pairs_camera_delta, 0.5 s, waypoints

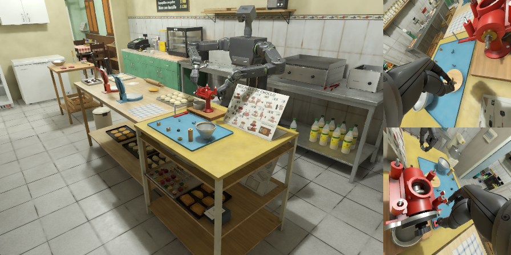R 39 -337 1989, 3 91 42, -13 41 -90, 24, tips 13 15 104, 13 67 106, 6 37 62, -8 34 56, -18 33 50. L 208 -201 1783, 3 91 42, 100 -2 -4, 3, tips 12 -28 105, 13 -49 105, 5 -38 52, -9 -36 47, -18 -35 43. Base. Camera 765, -3 -91 -42

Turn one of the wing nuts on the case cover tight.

R: position x=+24 y=+1 z=-4 rotation rx=-0.3 ry=-8.0 rz=-3.6 grip=-2 thumb thumb_x=+0 thumb_y=+0 thumb_z=+0 index index_x=+0 index_y=-5 index_z=-1 middle middle_x=+0 middle_y=+0 middle_z=+0 ring ring_x=+0 ring_y=+0 ring_z=-1 little little_x=+0 little_y=+0 little_z=+0 | L: position x=+0 y=-1 z=+0 rotation rx=+0.1 ry=-0.1 rz=+0.2 grip=-3 thumb thumb_x=+3 thumb_y=-16 thumb_z=-5 index index_x=+2 index_y=+16 index_z=-6 middle middle_x=+0 middle_y=+0 middle_z=+0 ring ring_x=+1 ring_y=+1 ring_z=+1 little little_x=+1 little_y=+1 little_z=+1 | base forward=+0 left=+0 turn_left=+0.0
